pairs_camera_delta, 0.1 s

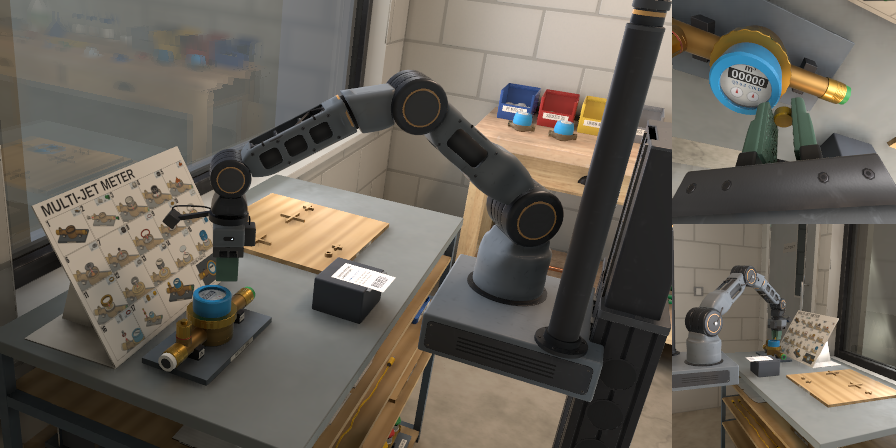R -199 86 1207, -10 92 38, -17 -40 90, 18. Base. Camera 694, 10 -92 -38

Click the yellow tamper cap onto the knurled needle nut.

position x=-19 y=+3 z=-49 rotation rx=+0.3 ry=-2.5 rz=-1.1 grip=-9 | base forward=+0 left=+0 turn_left=+0.0
